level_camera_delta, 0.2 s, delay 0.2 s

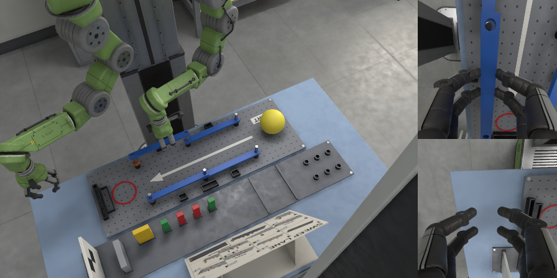R -630 1183 536, 0 100 0, 90 0 43, 32, tips 18 -24 146, 18 24 147, -18 24 146, -18 -25 147. L -230 1232 744, 1 100 0, 43 0 -90, 17, tips 18 18 146, 18 -16 146, -18 -16 146, -18 18 146. Base. Camera 1325, -4 85 52, 100 5 0

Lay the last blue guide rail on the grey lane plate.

R500500500500500500499t500500500i500500500m500500500r500499500 L499506502501500502485t500475488i500535480m500535480r500465480 B500500500
